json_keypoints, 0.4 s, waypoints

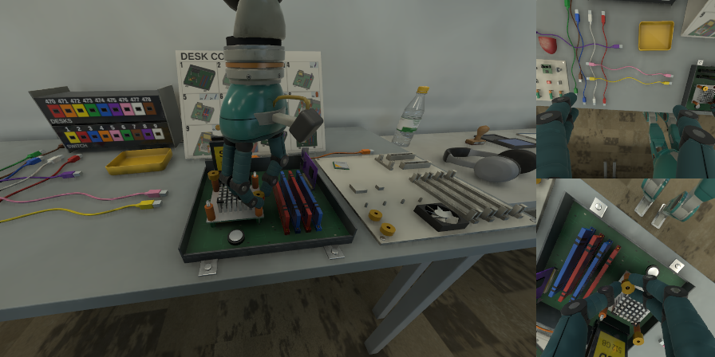R 411 -30 72, 1 0 -100, -60 80 -1, 8, tips 0 -13 145, 12 12 146, -12 12 146. L 511 372 313, 0 1 -100, 0 -100 -1, 126, tips 0 75 145, 12 -74 147, -12 -74 147. Base. Head -8 33. Camera 196 -13 235, 83 -12 -54, -14 -99 0
{"right": {"points": [409.2, -29.6, 192.2, 419.1, -40.9, 72.3, 402.5, -19.0, 72.0], "thumb": [0.0, -12.5, 145.3], "index": [11.5, 12.1, 146.3], "middle": [-11.5, 12.1, 146.3]}, "left": {"points": [510.9, 370.9, 433.2, 511.0, 298.5, 312.8, 511.3, 444.6, 313.6], "thumb": [0.0, 75.1, 145.4], "index": [11.5, -74.1, 146.5], "middle": [-11.5, -74.1, 146.5]}, "base": [0.0, 0.0, 0.000], "head": [-0.141, 0.575]}

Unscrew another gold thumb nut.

{"right": {"points": [410.2, -27.9, 192.1, 421.6, -28.6, 72.2, 401.6, -27.7, 72.0], "thumb": [0.0, 5.0, 136.9], "index": [11.5, 0.5, 141.7], "middle": [-11.5, -0.3, 141.0]}, "left": {"points": [511.0, 370.9, 433.1, 511.1, 298.5, 312.7, 511.4, 444.6, 313.5]}, "base": [0.0, -0.2, 0.000]}
